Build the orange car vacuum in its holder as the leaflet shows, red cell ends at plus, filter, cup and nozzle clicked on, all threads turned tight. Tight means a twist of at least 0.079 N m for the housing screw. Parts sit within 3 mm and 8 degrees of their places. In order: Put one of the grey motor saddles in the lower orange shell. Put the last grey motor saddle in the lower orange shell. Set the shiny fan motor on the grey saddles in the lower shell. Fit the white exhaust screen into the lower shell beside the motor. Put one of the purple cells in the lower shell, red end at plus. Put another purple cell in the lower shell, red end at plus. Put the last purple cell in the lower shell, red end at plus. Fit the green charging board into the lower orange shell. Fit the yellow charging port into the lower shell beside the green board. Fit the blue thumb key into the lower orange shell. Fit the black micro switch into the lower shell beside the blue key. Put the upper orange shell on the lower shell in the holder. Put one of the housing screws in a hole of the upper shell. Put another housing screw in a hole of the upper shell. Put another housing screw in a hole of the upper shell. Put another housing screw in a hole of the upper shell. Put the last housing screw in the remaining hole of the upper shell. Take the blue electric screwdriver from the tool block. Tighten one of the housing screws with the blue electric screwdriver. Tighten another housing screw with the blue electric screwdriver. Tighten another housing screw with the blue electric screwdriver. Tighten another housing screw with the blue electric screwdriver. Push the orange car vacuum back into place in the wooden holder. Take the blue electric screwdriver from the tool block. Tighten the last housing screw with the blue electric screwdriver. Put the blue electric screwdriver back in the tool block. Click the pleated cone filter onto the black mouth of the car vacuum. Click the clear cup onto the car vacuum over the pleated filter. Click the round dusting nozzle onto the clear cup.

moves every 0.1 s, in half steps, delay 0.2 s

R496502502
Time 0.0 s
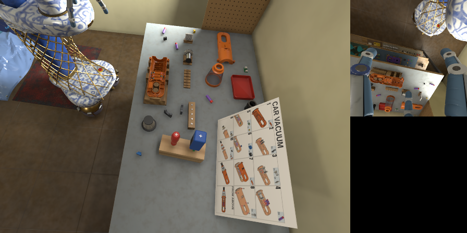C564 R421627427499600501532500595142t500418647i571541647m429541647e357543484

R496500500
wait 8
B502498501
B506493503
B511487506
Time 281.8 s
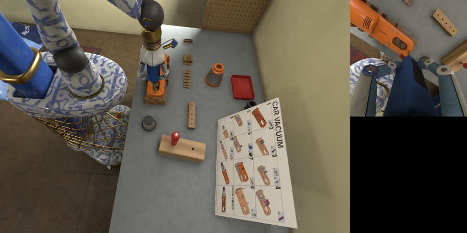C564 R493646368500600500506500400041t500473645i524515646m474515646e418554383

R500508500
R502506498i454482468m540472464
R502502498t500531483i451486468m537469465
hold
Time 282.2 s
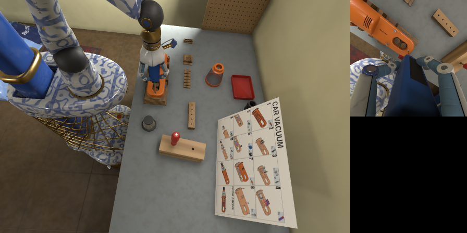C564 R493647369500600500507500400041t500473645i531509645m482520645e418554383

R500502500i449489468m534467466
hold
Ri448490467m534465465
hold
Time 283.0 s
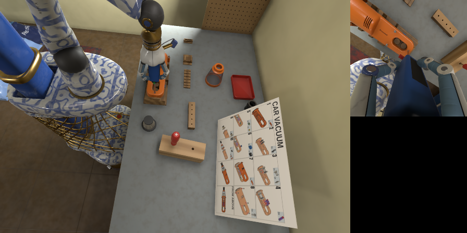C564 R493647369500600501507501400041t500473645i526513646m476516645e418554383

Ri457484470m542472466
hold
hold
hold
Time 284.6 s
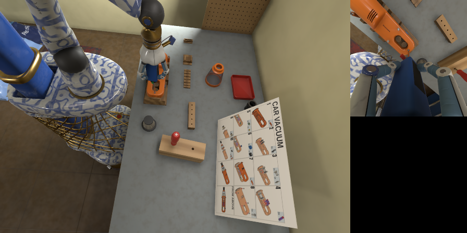C564 R493645368500600500523500403041t500473645i519518645m469511646e418554383

R498496500500482500500
R500498498500482500500t499531483i464477472m549479464
R500498498500482500500
R500498500500484500500
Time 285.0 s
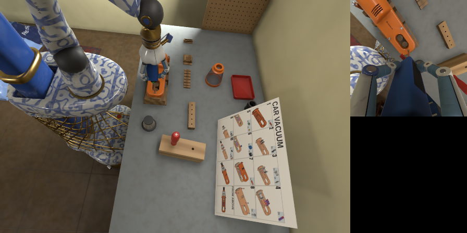C564 R493645368500600500537500407041t500473645i519517645m470512646e417554384

R500498502500490500500t499531483i465476472m549480464
hold
hold
R497482506500504500500t499531484m549479462
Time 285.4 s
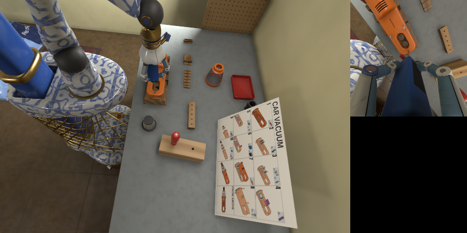C564 R493645368501600500545500411041t500473645i521516645m471513646e417554383

R494466517500510500500
R485468544498524500500
R477478567498538502500e470510552
R473486580498544502500e468512556
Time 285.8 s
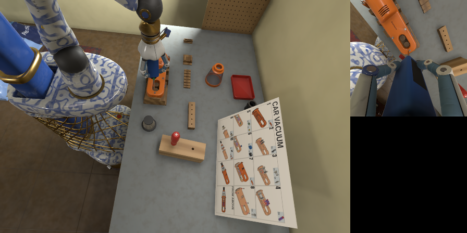C564 R492641371501600500540500408041t500473645i524514646m474516645e415554386

R474492577500542502500e472514552
R482504554500530500500t499531484i458481470m544474463e481510532
R491514529500516500500e493504513
R497512510e502500502
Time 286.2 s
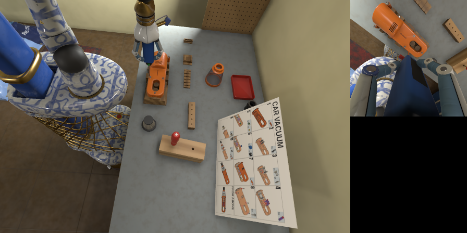C564 R486639387499600498511498401041t500473645i527512646m477517645e408557397

R498506504502502500500t499531484i457482470m542474465e502500500
R500500502502502500500e502500500
R500498500
R500498500t499531484i457482470m542474466
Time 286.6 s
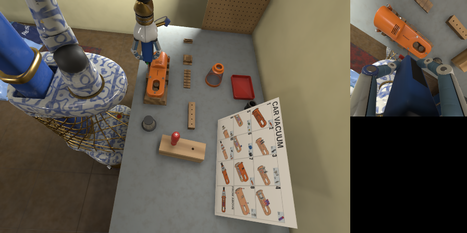C564 R485641390499600498506498400041t500473645i526513646m476516645e407557399

hold
hold
R509500505
R515504510t499531484i457483470m542474466
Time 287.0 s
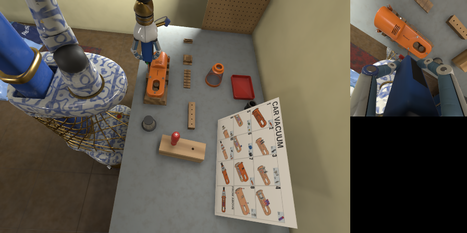C564 R485641390499600499505499400041t500473645i526513646m476516645e407557399

R513506509
R504506504
R500506500
R500506498
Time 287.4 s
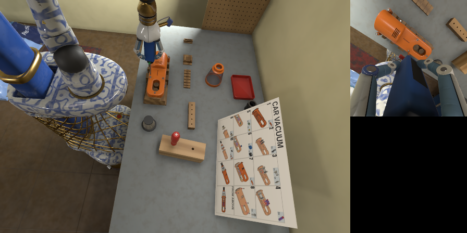C564 R488643392499600499506499400041t500473645i525514646m475516645e410557397

R498504498
R496502498
R500502498t499530484i457484470m542474466
R504502500
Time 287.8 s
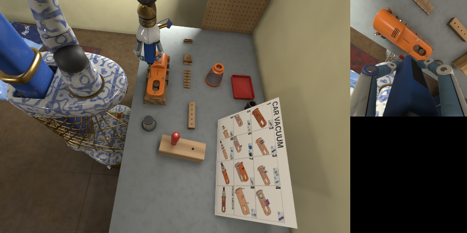C564 R487644391499600499506499400041t500473645i525514646m475516645e410556397

R504500504
R503500506
R500502502
R498502500
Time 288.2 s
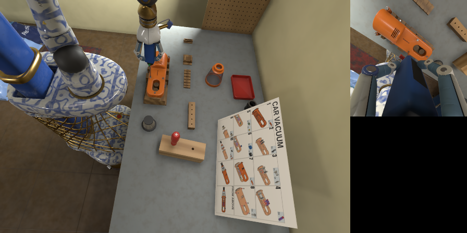C564 R488645392499600498506499400041t500473645i524515646m474515645e411556396

R498502500
R500504498
R500508498
R500510500t499530484i459482472m543475467
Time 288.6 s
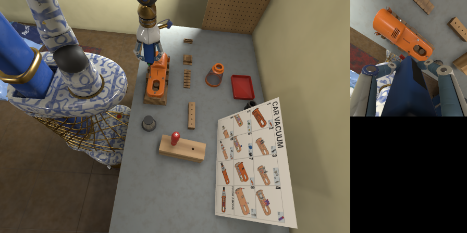C564 R488645392499600498506498400041t500473645i524515645m474515645e411556396

R500512500
hold
R500510500500500500500
hold
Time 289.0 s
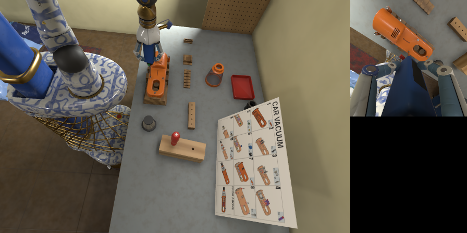C564 R487645392499600498506499400041t500473645i523515645m473514645e411556396

hold
hold
R500510500t499530485i461481473m545476467
hold
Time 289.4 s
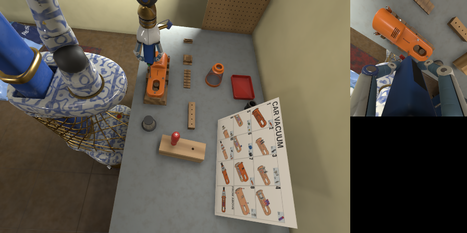C564 R487645392499600498506498400041t500473645i523516645m473514645e411556396

R500510500t499530485
Rt499530485m544476467
R500510500t499530485
Rt499530484
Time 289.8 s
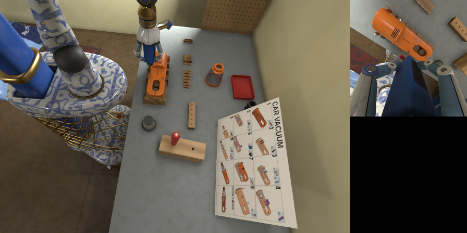C564 R487646392499600498506498400041t500473645i523515645m473515645e411556396

R500510498t499530484
Rt499530484
R500510500t499530485
Rt499530485m545477467
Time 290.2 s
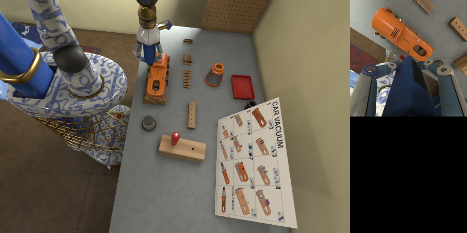C564 R488646392499600498506498400041t500473645i523515645m473515645e411556396

Rt499530484
R500510500t499530484
Rt499530484
Rt499530485
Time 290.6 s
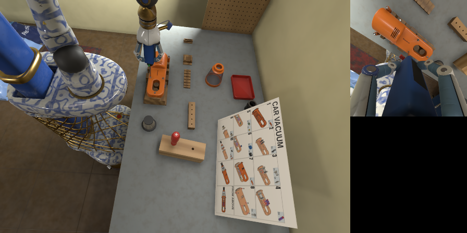C564 R488646392499600498506498400041t500473645i523515645m474515645e412556395

Rt499530485
Rt499530485
R500506500t499530484
R500502500t499530484
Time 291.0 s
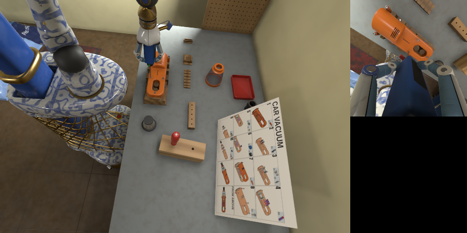C564 R488646392499600498506498400041t500473645i523515645m474515645e412556395

Rt499530484
Rt498530485i461481473
Rt498530485
Rt498530484
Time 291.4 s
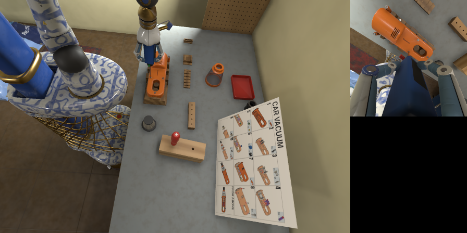C564 R488646392499600498506498400041t500473645i524515645m474515645e412556395

Rt498530484
Rt498530484
Rt498530484
Rt498530485
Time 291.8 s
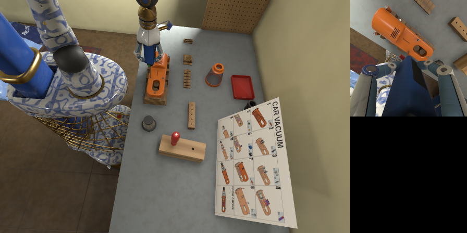C564 R488646392499600498506498400041t500473645i524515645m474515645e412556395

Rt498530485
Rt498530485
Rt498530485i461482474
Rt498530485
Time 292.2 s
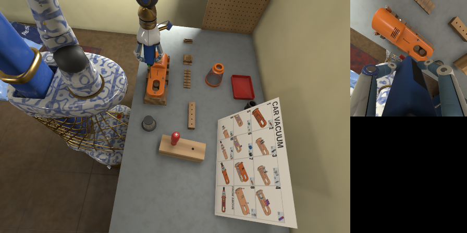C564 R488646392499600498506498400041t500473645i524515645m474515645e412556395

Rt498530485
Rt498530485
Rt498530485
Rt498530485
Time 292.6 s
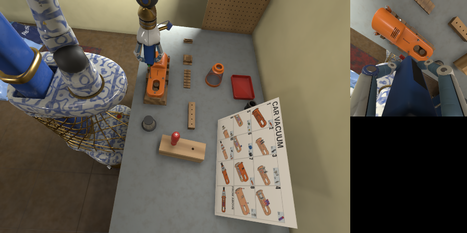C564 R488646392499600498506498400041t500473645i524515645m474515645e412556395

Rt498530485
Rt498530485
Rt498530485
Rt498530485
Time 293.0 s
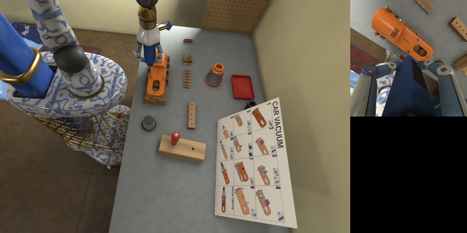C564 R488646392499600498506498400041t500473645i524515645m474515645e412556395

Rt498530485
Rt498529484
Rt498529484
Rt498529485
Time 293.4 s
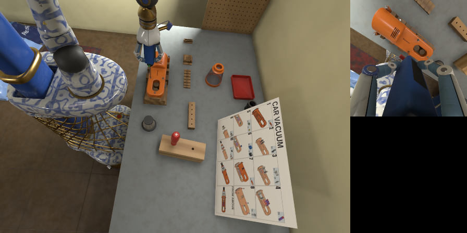C564 R488646392499600498506498400041t500473645i524515645m474516645e412556395

R500504500t498529485
Rt498529485
Rt498529485
Rt498529485
R500500500t498529485
Rt498529485i458484473m543473465
Rt498528485i454487472m541469462
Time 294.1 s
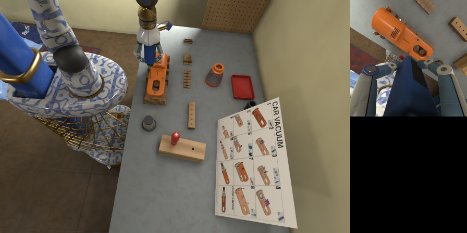C564 R487647392499600498506498400041t500474645i526513646m476518645e412556395

Rt499527486i452491472m537465465
Rt499526486i451494472m533462466
Rt499526486i450496472m533461466
Rt499526486i449497472m534460464
